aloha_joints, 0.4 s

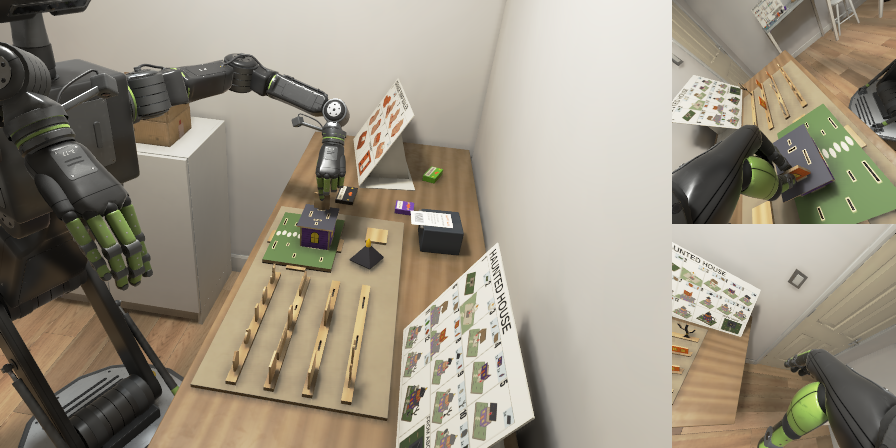R joints 101 45 -65 95 -108 97 -136, 534 -226 428, 0 0 -100, 100 0 0, 96, tips 15 -12 123, 21 106 124, 4 106 125, -13 107 122, -28 104 102. L joints 106 95 -119 84 125 -69 -82, 346 519 138, -2 3 -100, -49 87 4, 0, tips 15 -36 125, 17 -50 125, 6 -44 69, -10 -40 61, -21 -40 56. Torso joints 455. Base. Camera 1039 -524 806, -45 73 -52, 83 56 7
[1.858, 1.656, -2.074, 1.460, 2.190, -1.209, -1.426, 0.00, 0.015, -0.036, 0.125, 0.017, -0.050, 0.125, 0.006, -0.044, 0.069, -0.010, -0.040, 0.061, -0.021, -0.040, 0.056, 1.759, 0.793, -1.126, 1.657, -1.877, 1.699, -2.369, 1.00, 0.015, -0.012, 0.123, 0.021, 0.106, 0.124, 0.004, 0.106, 0.125, -0.013, 0.107, 0.122, -0.028, 0.104, 0.102, 0.455, 0.000, 0.000, 0.000]

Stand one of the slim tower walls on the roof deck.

[1.863, 1.660, -2.059, 1.464, 2.181, -1.225, -1.413, 0.00, 0.016, -0.043, 0.123, 0.017, -0.049, 0.124, 0.006, -0.044, 0.069, -0.010, -0.040, 0.061, -0.021, -0.040, 0.056, 1.759, 0.794, -1.126, 1.657, -1.877, 1.699, -2.369, 1.00, 0.015, -0.012, 0.123, 0.021, 0.106, 0.124, 0.004, 0.106, 0.125, -0.013, 0.107, 0.122, -0.028, 0.104, 0.102, 0.455, 0.000, 0.000, 0.000]
